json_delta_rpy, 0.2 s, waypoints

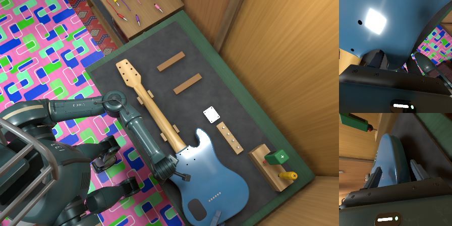R 488 -439 78, 79 45 -42, -4 -64 -77, 79. L 395 -164 56, 1 -1 -100, -91 -42 0, 56. Base. Camera 400 -182 1128, 11 21 -97, 88 -48 0

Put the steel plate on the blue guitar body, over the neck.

{"right": {"position": {"x": -9.0, "y": -1.8, "z": 2.1}, "rotation": {"roll": -0.4, "pitch": 0.2, "yaw": 0.0}, "grip": 0.88}, "left": {"position": {"x": 0.0, "y": 0.0, "z": 9.0}}, "base": {"forward": 0.1, "left": 0.1, "turn_left": 0.0}}
